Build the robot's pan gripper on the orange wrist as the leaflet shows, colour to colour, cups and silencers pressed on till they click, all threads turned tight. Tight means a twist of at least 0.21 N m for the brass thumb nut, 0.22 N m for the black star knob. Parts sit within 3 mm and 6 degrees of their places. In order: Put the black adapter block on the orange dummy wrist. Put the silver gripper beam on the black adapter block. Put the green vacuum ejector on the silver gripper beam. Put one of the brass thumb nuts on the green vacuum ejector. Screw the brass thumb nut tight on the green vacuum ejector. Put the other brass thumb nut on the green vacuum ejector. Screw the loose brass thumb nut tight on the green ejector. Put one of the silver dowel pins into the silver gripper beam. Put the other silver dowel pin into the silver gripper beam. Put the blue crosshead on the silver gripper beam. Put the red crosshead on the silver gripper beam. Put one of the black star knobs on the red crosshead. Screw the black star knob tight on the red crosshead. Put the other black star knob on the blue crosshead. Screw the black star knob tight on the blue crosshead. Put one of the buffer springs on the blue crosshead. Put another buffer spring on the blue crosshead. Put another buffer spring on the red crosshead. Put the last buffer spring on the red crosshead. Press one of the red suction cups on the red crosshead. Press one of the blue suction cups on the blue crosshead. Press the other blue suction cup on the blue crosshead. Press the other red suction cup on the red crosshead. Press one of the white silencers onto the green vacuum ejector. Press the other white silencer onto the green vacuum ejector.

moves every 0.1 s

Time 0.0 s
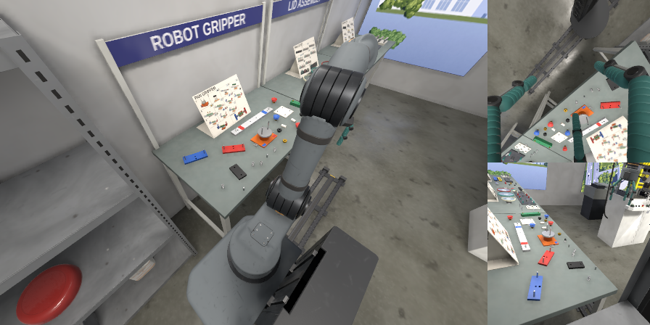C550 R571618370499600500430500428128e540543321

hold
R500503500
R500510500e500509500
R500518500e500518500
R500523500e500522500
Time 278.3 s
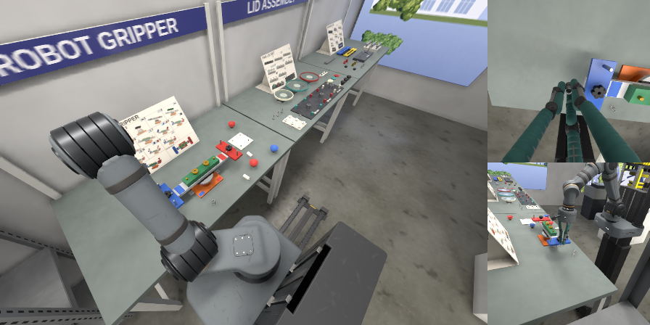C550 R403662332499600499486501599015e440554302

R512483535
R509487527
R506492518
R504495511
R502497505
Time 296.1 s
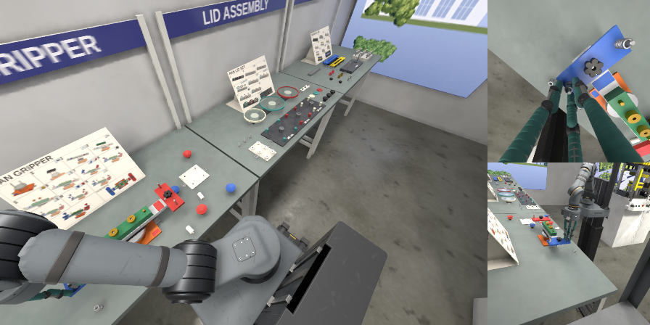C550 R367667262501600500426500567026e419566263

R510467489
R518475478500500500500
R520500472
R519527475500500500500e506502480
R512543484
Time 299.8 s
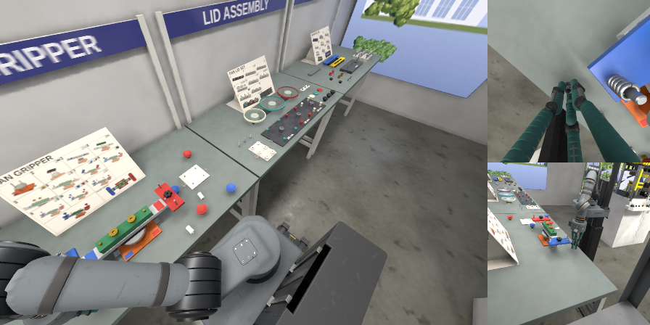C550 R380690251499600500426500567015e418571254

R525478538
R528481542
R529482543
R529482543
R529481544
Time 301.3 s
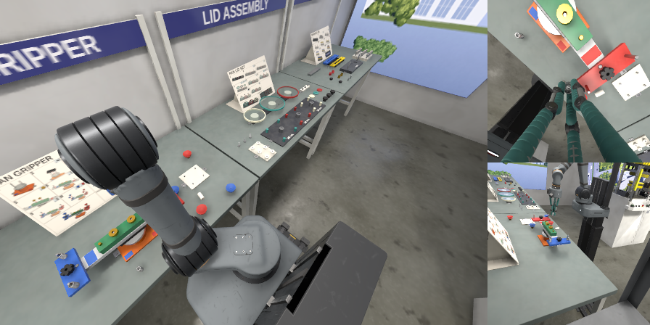C550 R427657321499600500426499567015e457544290

R523490535
R519496528
R513499519
R508500512
R503500506
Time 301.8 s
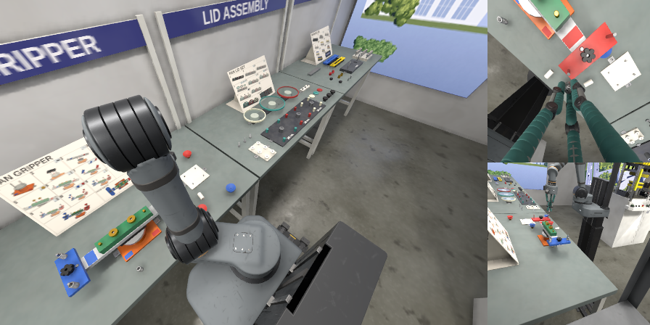C550 R434655333499600500426500567015e460544296

hold
R500500500
hold
hold
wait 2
R491504498
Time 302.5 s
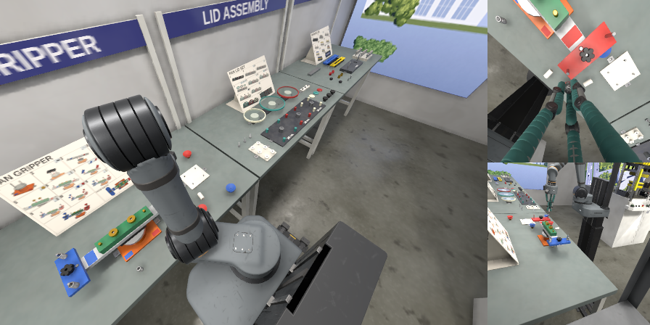C550 R434655333500600500426500567015e460544296

R484507497
R487509497
R494509498
R499507500
R501505500
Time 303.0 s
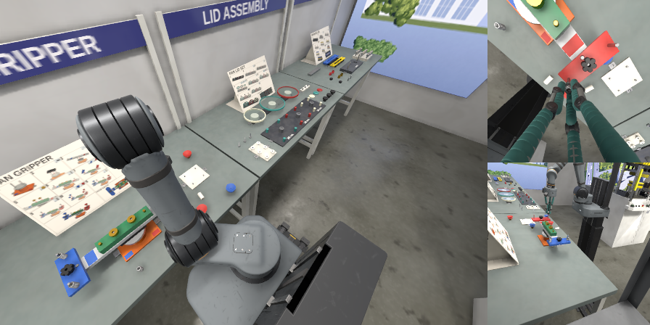C550 R429660332500600500426500567015e456545299

R500505500
R499505500
R500503500
hold
hold
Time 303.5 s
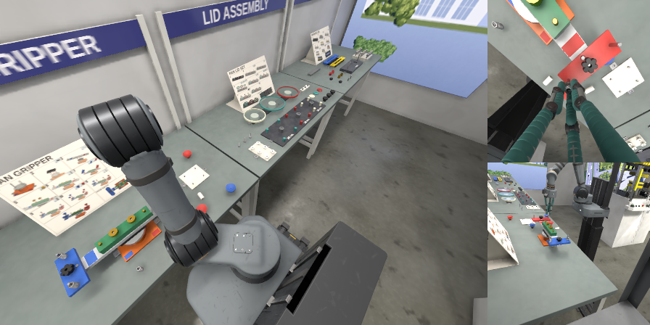C550 R430662332500600500426500567015e455546300

R500508500
R500515500
R499516500
R500513500e493506504
R500510500
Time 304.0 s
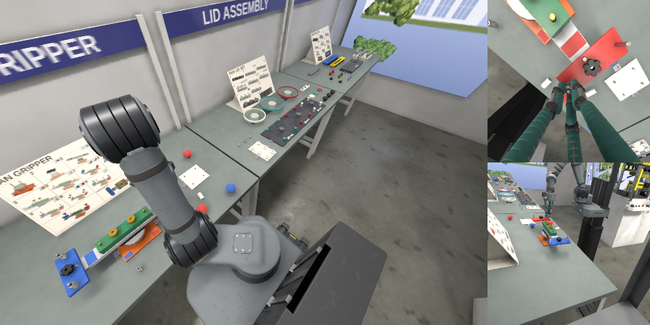C550 R430667332500600500426500567015e452548303

R499507499
R500504500
hold
hold
R500503500500500499511
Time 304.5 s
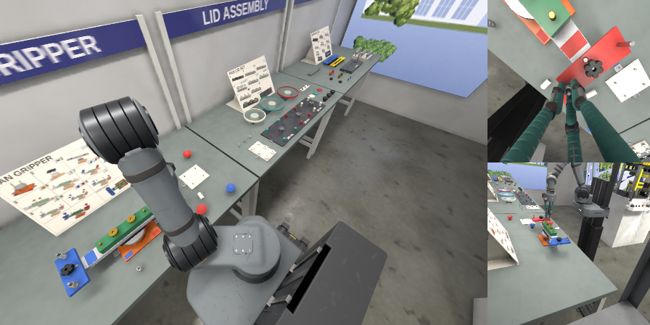C550 R429669332500600500426500567015e451549304

hold
hold
R500499500
R500499500
hold
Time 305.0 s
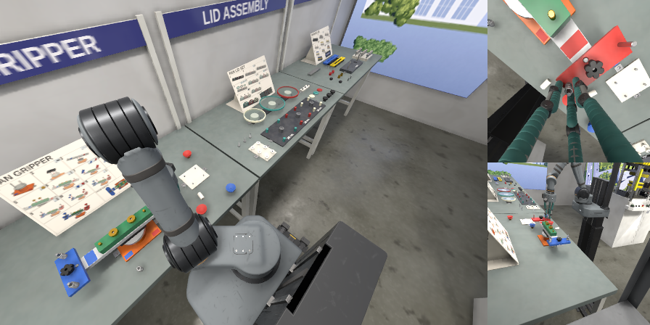C550 R429670332500600500426500567026e450549304

hold
hold
R500486500
R500473498500500500503
R496469490
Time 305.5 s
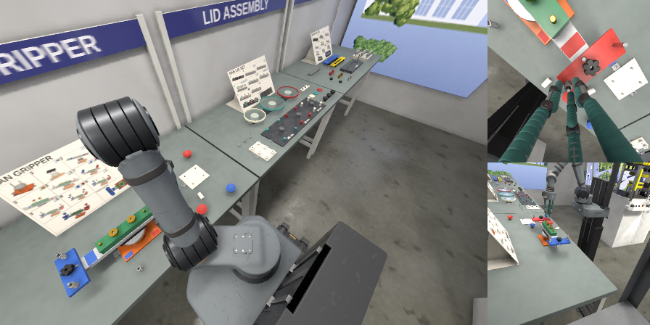C550 R429664332500600500426500567026e454547300

R490474479
R483492468
R478511460
R477521457
R479523459
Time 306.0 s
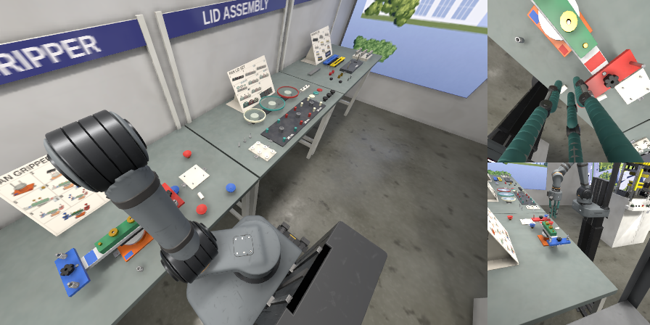C550 R421663315501600500426500567029e451546289

R480522460
R479522459
R478522458
R478522459
R480521461
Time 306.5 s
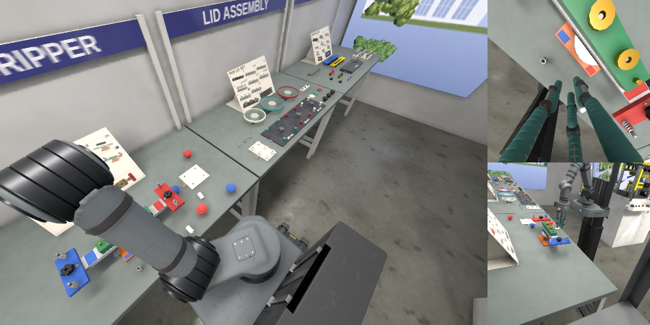C550 R409675293501600500426501567029e438552280

R482519464
R485516471
R488513477
R492508484
R494505490
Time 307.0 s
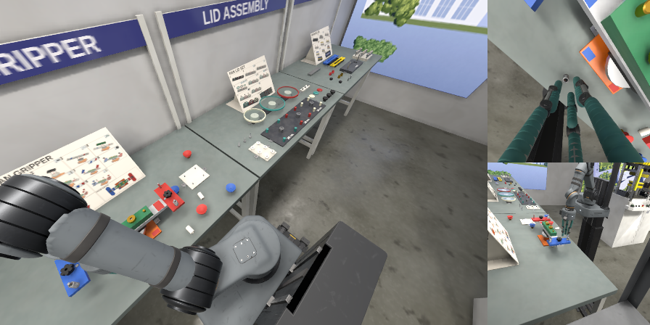C550 R402683278501600500426501567029e429558271

hold
R499500499500500501500
R500500500
hold
hold
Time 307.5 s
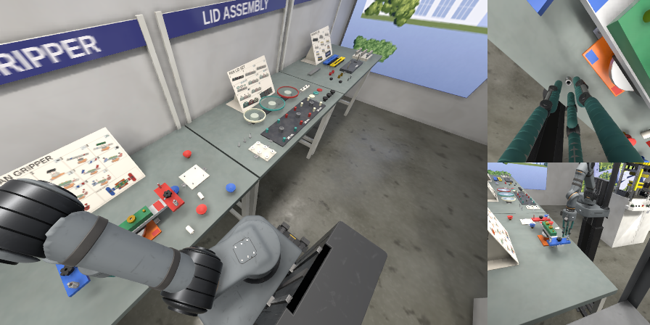C550 R401684277500600500426500567029e429559271

hold
R502508500
R504516500
R503519500
R501518500
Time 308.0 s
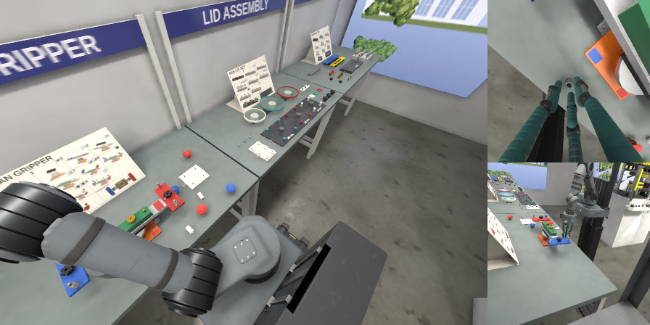C550 R402690277500600500426500567029e426562271

R500516499
R500513499
R500507500
hold
R500500500
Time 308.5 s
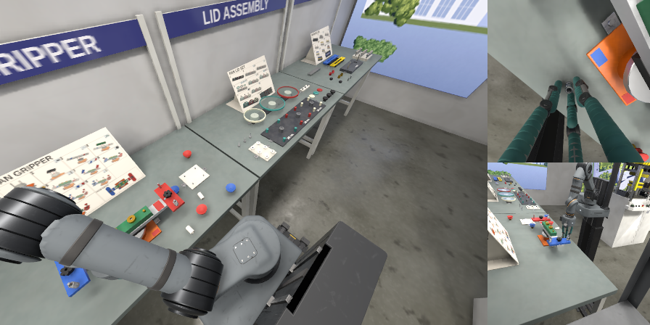C550 R402695276500600500426500567029e422566272

R500500500499500500478
hold
hold
hold
hold
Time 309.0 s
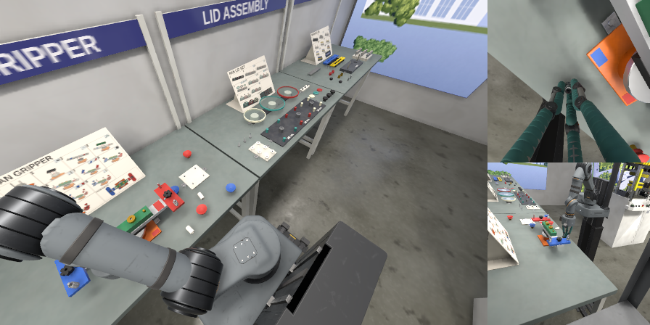C550 R402695276500600500426500567016e422566273

hold
hold
hold
R501486505
R502472511
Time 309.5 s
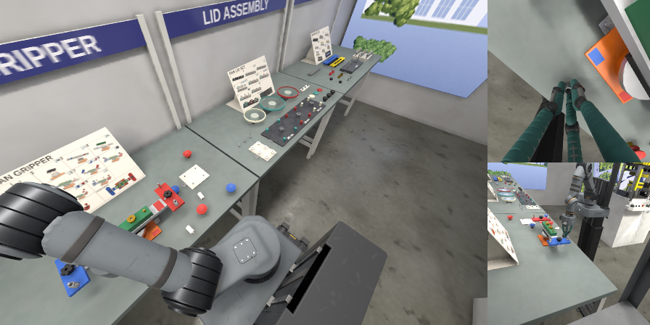C550 R403693277500600500426500567015e424564273

R504465524500500500500
R506465536
R506465543
R507465543
R507465543501500499500
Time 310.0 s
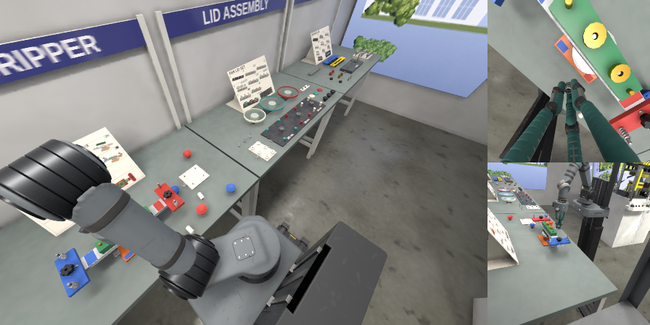C550 R405672297499600499426500567015e437552282

R507466543
R507471545
R507475549
R508482552
R508489553
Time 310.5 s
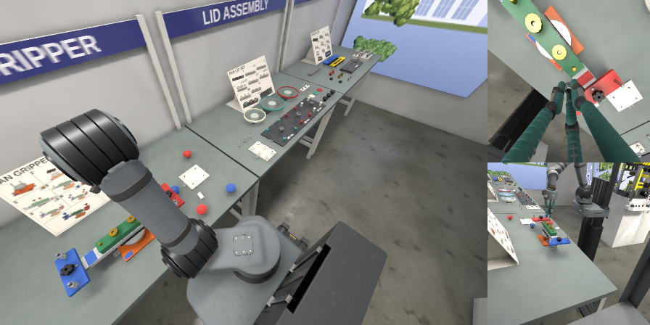C550 R409658323500600500425500567015e446548294

R508493552
R507495550
R506496542
R506497533
R504498523
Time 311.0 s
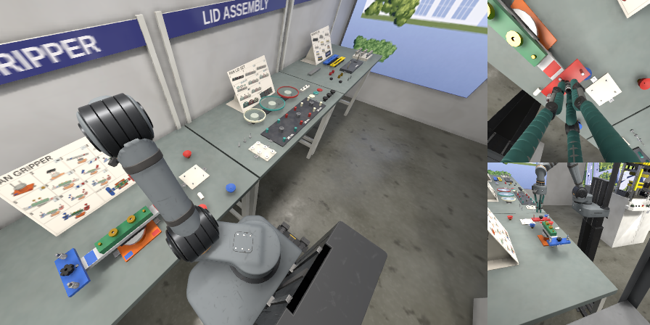C550 R412656346500600500425500567015e446550309

R502499514
hold
R500500501
hold
hold
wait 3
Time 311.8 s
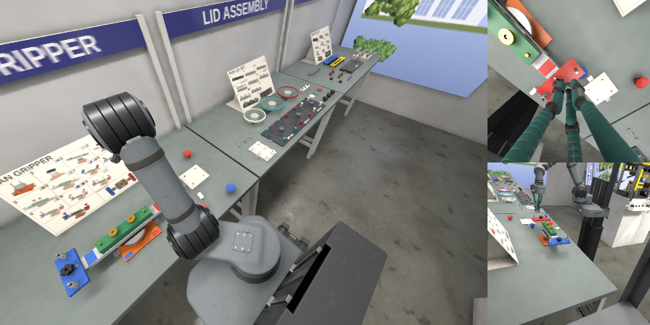C550 R413656349500600500425500567015e446551311

R490501506
R482504512
R484508511
R490509507
R497507503
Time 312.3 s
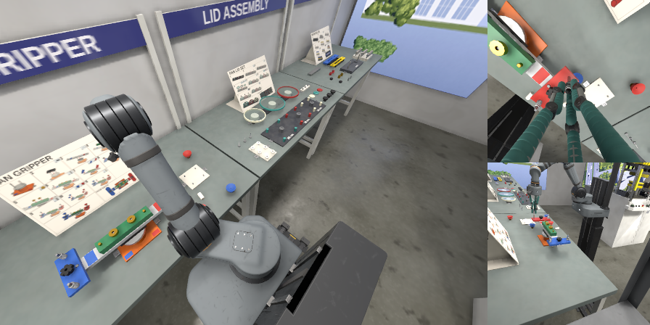C550 R407658352500600500425501567015e442555316

R500505500
R500506500
R500506500
hold
R500500500
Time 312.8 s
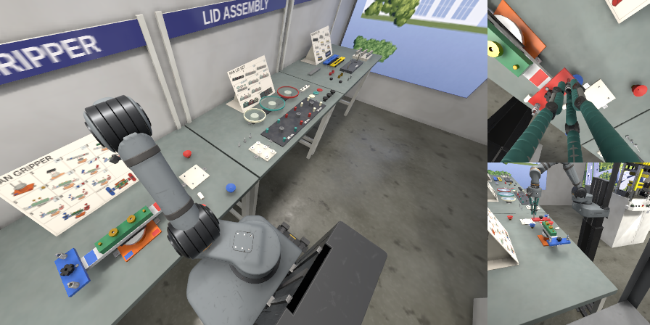C550 R406661353500600500425500567015e441556317

hold
hold
R500508500
R500516500
R500517500
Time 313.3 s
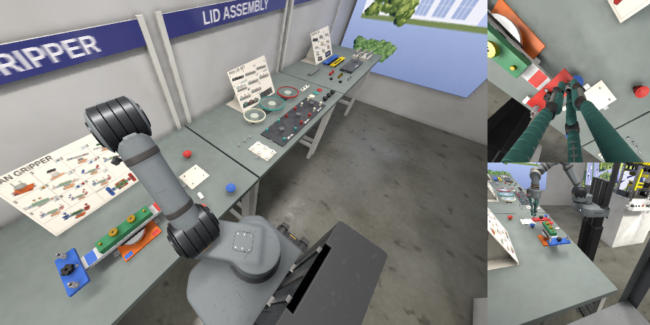C550 R406664353500600500425500567015e439557318

R499513500
R500509500
R500507500
hold
R500501500
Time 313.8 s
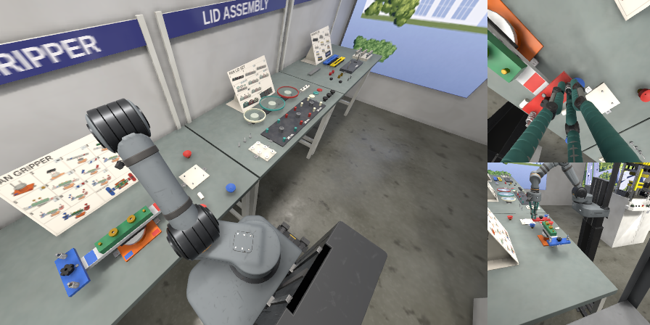C550 R406669353500600500425500567015e438559319

hold
hold
R500501500
R500502500
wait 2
R500502500500500500511
hold
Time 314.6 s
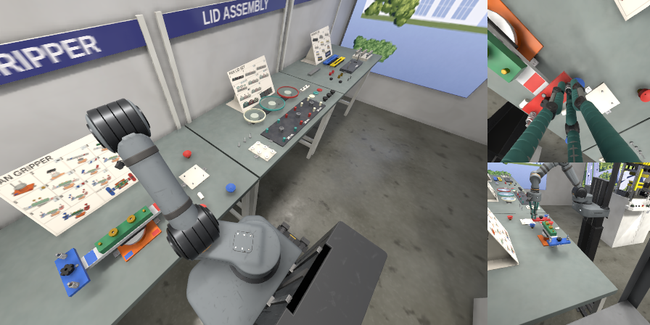C550 R406669353500600500425500567015e438559320

hold
hold
R500500500
hold
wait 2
R500485500
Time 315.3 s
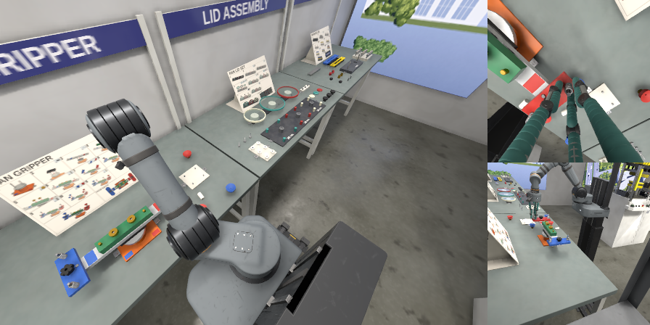C550 R406670353500600500425500567026e438559320

R501471502500500500536
R503467515
R505473529
R507488543
R508504550
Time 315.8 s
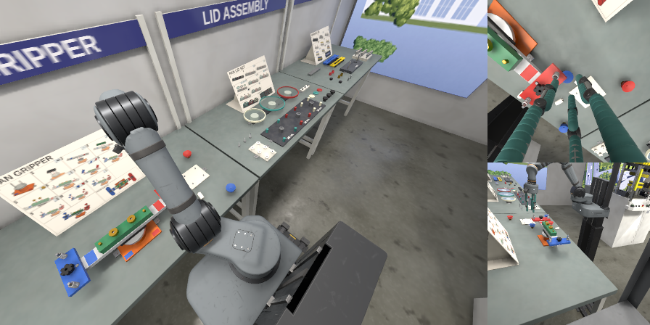C550 R408657364500600501425499567048e442557324

R509515552
R509519551
R509520550501500501500
R509521550
R508522550
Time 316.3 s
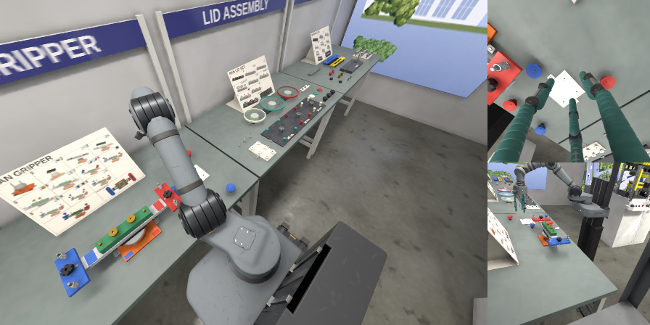C550 R412665389500600500425500567062e443570347

R508522549
R508521547502500501500
R507519545
R506516538
R505514531
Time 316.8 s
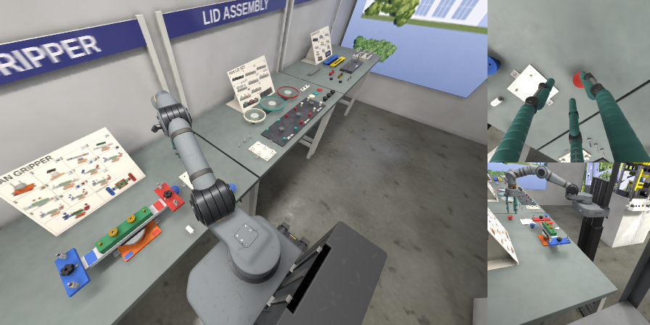C550 R417677415500600500425500566062e446590366

R502510522
R501505514
R500502506
hold
hold
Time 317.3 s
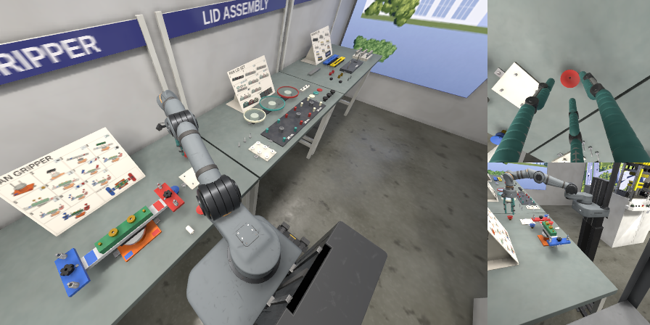C550 R418680422499600501425499566062e448598371

hold
R500500501
hold
hold
R498509501501500501500
R497518502
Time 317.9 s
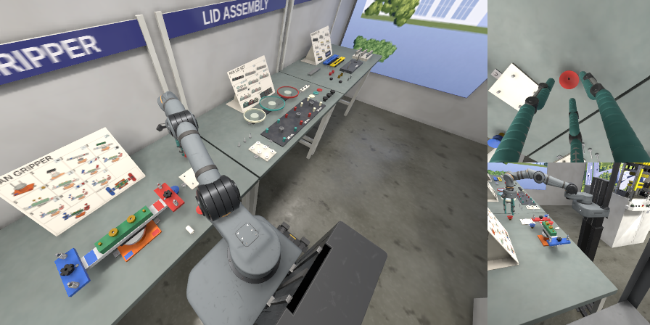C550 R417682422498600502425497566062e448598371

R498520502
R499518502501500500500
R499515501
R499512500
R500507501
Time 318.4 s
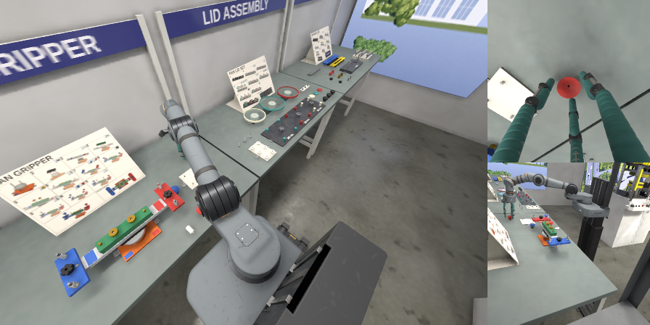C550 R417690423498600503425497566062e447604371

R500503501
hold
R500500500500500500476
R500500500
hold
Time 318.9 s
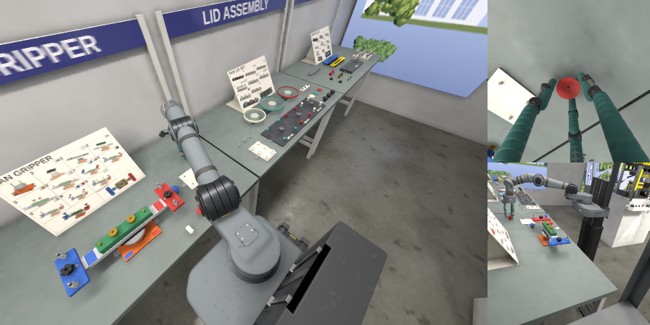C550 R417691423498600503425497566051e447605371

hold
hold
hold
hold
hold
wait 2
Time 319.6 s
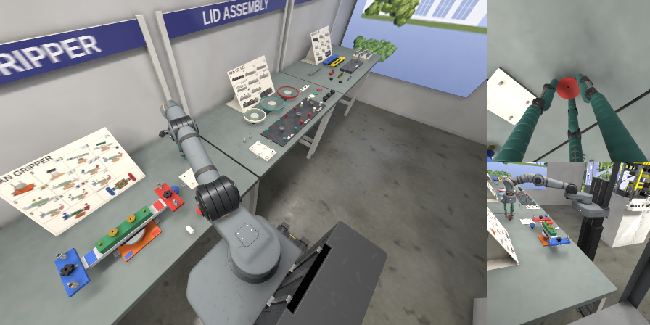C550 R417691423498600503425497566047e447604371

R499486494
R498473486
R497468470
R496472456e490453462
R494474450e491455457
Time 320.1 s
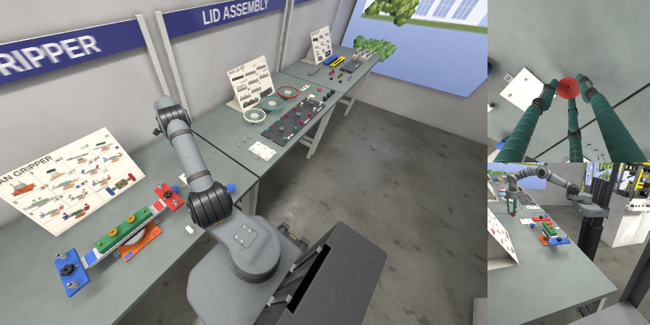C550 R415679411497600504425495566047e444586360

R494474449e493460459
R495474450499500499500
R496474451
R495475451
R494475451
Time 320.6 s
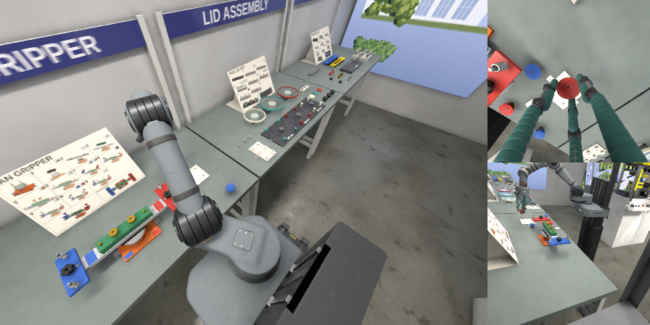C550 R413665385497600504426495567047e443565337

R494475451
R495476454
R496480461
R497485470
R498490480
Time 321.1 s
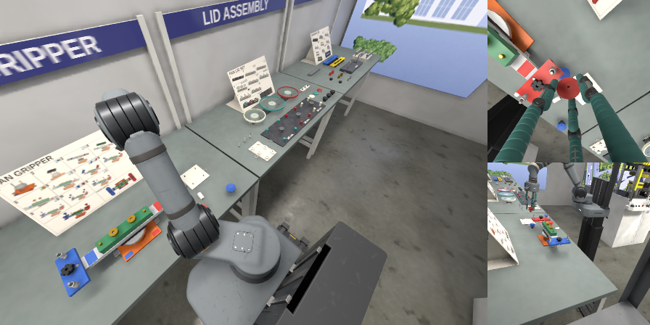C550 R410654363497600504426495567047e445554318

R498493487
R499497494
R499499498
hold
hold
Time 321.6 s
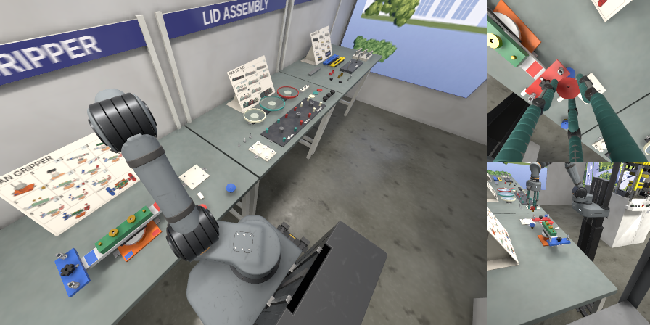C550 R410652358498600503425496567047e445553315

hold
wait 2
R494502492500500501500
R489505484
R491507485500500501500
R495508491
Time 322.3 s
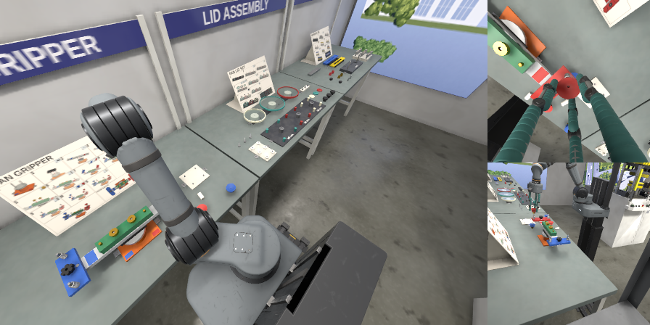C550 R407654353497600503426496567046e444553313

R498507498
R500506500
R500506500
R500505500
R500504500
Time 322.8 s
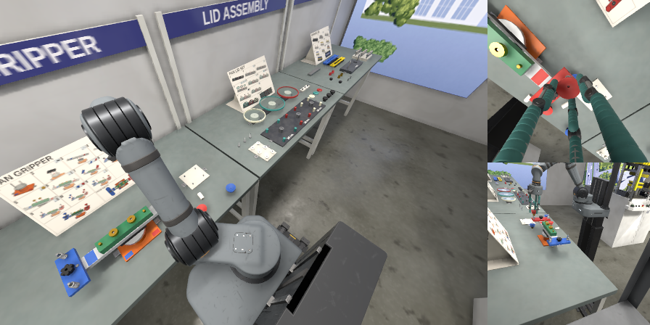C550 R406657353497600503426496567046e443554313

hold
hold
hold
hold
R500502500
R500504500
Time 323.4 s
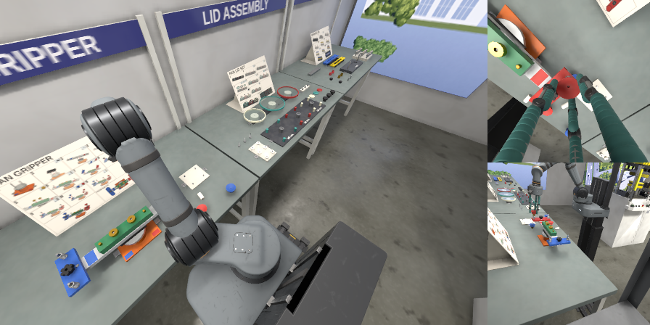C550 R406658353496600503426496567046e442554313

R500506500
R499507500
R499509500
R499511500
R499511500
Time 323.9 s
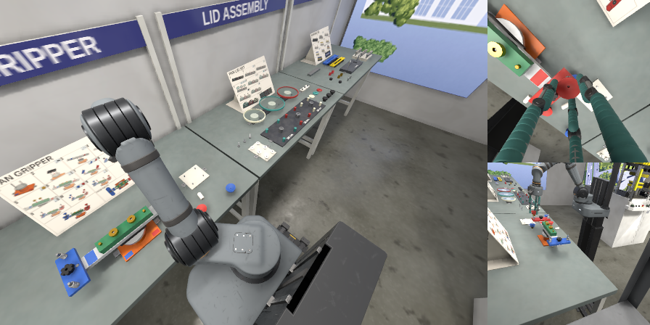C550 R406659353496600503426495567047e441555314

R499510500
R499507500
R500503500
R500500500
R500497500
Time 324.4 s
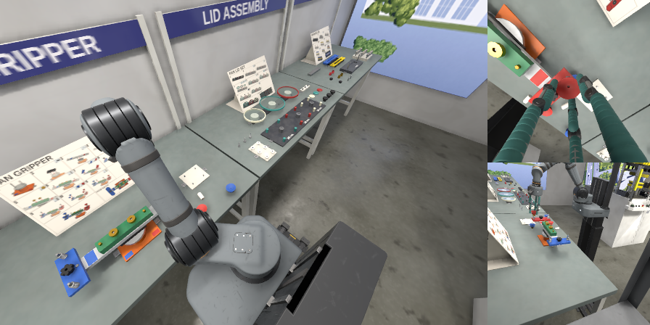C550 R406659353496600503426495567046e442554313

R500496500
hold
hold
R500496500500500500511
hold
hold
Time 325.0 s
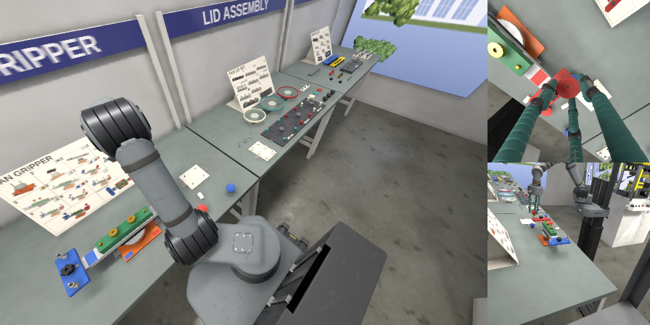C550 R406658353496600503426495567054e443554313

hold
hold
hold
hold
R501487501
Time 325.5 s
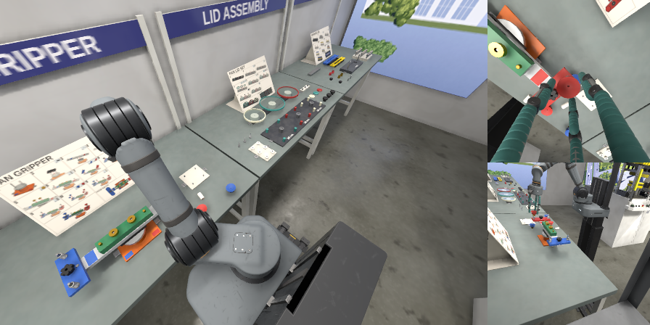C550 R406658353496600503426495567058e443554313

R502476504499502500504
R505479507494514500500
R507489509489527501500
R509498513486533501500
R510502515485535500500
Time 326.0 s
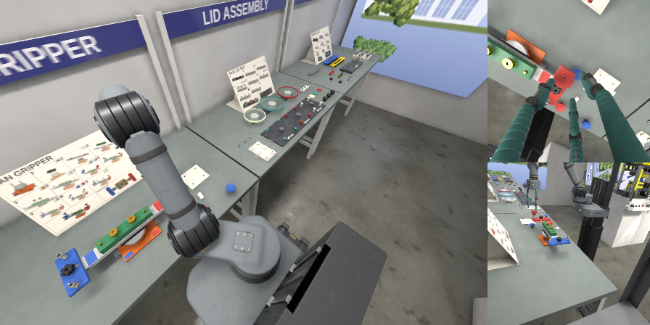C550 R408649356495600494446503584062e446554320

R511503515485536498500
R511504514485535496500
R509511512485532495500
R507520512486529496500
R506533510490522496500
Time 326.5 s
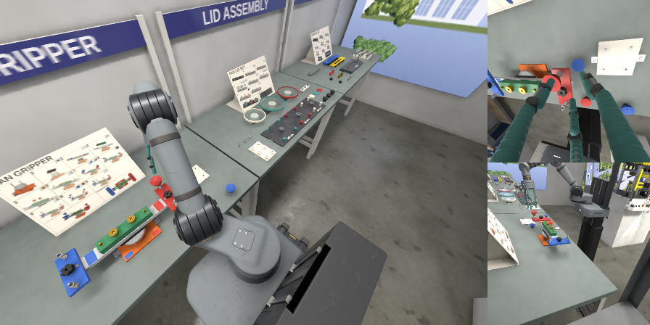C550 R414653364490595470508531595062e448563339

R506544508493515496500
R504547505495512497500
R502544503496509498500
R500536497498505499500
R498528493
